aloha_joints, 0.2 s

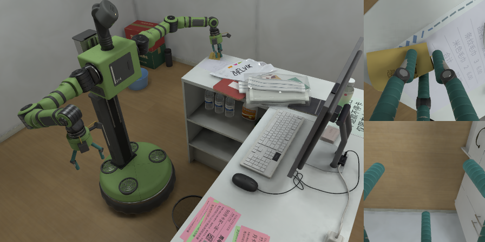R joints 104 84 -83 95 -87 110 -113, 391 -484 1019, 0 0 -100, 82 57 0, 102. L joints 75 97 -86 55 110 -74 -144, 303 714 884, 25 -5 -97, 95 -15 26, 25. Torso joints 674. Camera 1183 -849 1858, -47 58 -66, 81 58 -7
[1.315, 1.696, -1.493, 0.956, 1.916, -1.296, -2.522, 0.24, 1.814, 1.461, -1.456, 1.654, -1.510, 1.920, -1.969, 1.00, 0.674]

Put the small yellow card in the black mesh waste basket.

[1.331, 1.714, -1.433, 0.972, 1.868, -1.356, -2.503, 0.15, 1.813, 1.461, -1.457, 1.655, -1.510, 1.919, -1.969, 1.00, 0.674]
